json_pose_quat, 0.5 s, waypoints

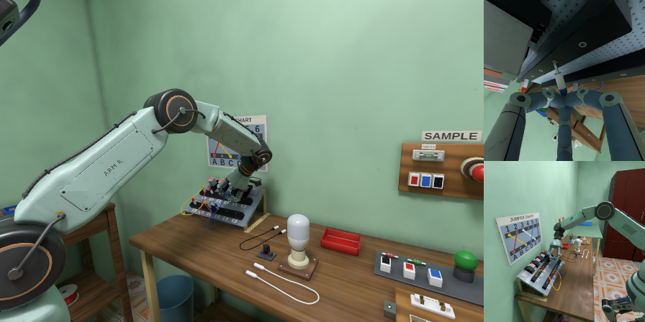R 568 44 112, -1 65 -76, -94 -27 -22, 0, tips 0 -5 134, 7 4 134, -5 4 134. Base. Camera -100 -491 418, 82 55 -19, 55 -84 -5
{"arm": {"position": [0.568, 0.044, 0.112], "rotation": [0.283, -0.771, 0.533, 0.202], "gripper": 0.000, "thumb": [0.000, -0.005, 0.134], "index": [0.007, 0.004, 0.134], "middle": [-0.005, 0.004, 0.134]}, "base": [0.000, 0.000, 0.000]}

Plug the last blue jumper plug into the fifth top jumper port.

{"arm": {"position": [0.570, 0.048, 0.107], "gripper": 0.001, "thumb": [0.000, 0.006, 0.125], "index": [-0.009, -0.005, 0.121], "middle": [0.009, -0.005, 0.121]}}
